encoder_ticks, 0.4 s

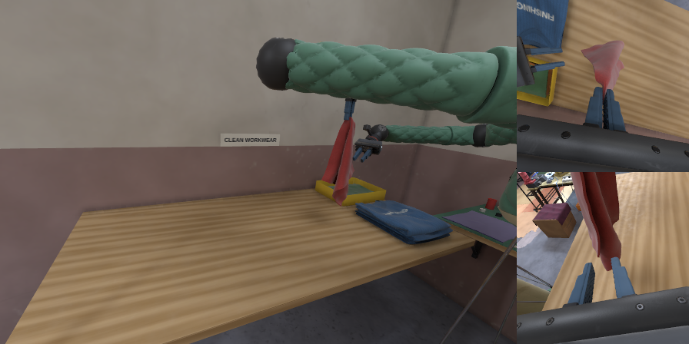R joints 74 38 -85 106 124 -50 -61, 680 65 322, -28 80 -53, 94 33 -1, 26. L joints 97 51 -82 119 100 -99 -106, 662 192 505, 0 0 -100, -8 100 0, 4. Torso joints 832. Base. Camera -80 924 531, 87 -40 -28, -40 -91 7
2890,2483,1078,3254,3463,1482,1354,26,3148,2625,1116,3399,3182,920,840,4,832,0,0,2048

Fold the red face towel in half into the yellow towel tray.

2873,2459,1076,3241,3471,1483,1326,26,3148,2625,1116,3399,3181,920,839,2,833,0,0,2048
